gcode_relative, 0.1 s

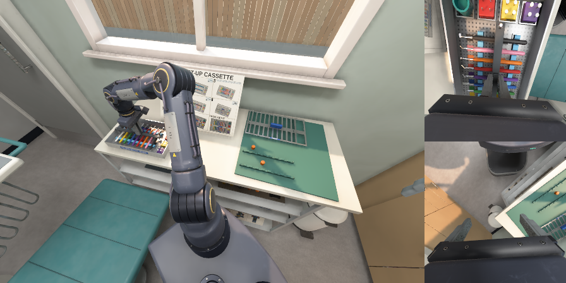R 413 -166 309, 0 0 -100, 0 100 0, 110. L 48 688 58, -1 0 -100, -79 -61 1, 11. Base. Head 52 52. Camera 18 61 621, 39 49 -78, 78 -62 0

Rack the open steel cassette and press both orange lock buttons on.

T2 G91 G1 X-0.1 Y0.0 Z-2.8 A0.0 B0.0 C0.0 S6.0
